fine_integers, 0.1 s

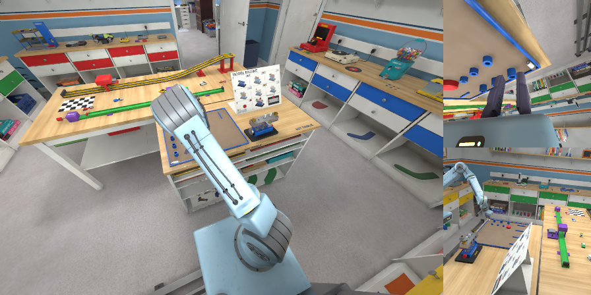R 568 151 76, 11 39 -91, -90 42 7, 21. Base. Camera 13 157 696, 62 -24 -75, -36 -93 0
56802,15117,7639,-14866,23736,4001,2082,0,0,0

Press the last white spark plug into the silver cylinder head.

56380,19351,6135,-18427,21127,4301,2082,-1,-10,2
